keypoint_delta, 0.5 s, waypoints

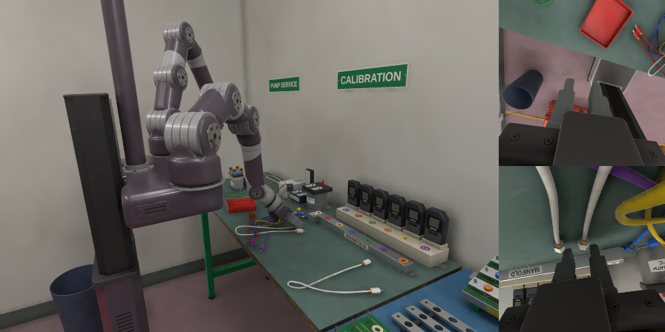R 164 503 1032, 70 70 15, -22 1 98, 23. L -167 226 1276, 1 100 0, 51 0 -86, 23. Base. Camera 533, -1 25 97, 100 5 0

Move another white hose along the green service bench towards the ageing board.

R500499495503505469490503533 L500500500 B500500500
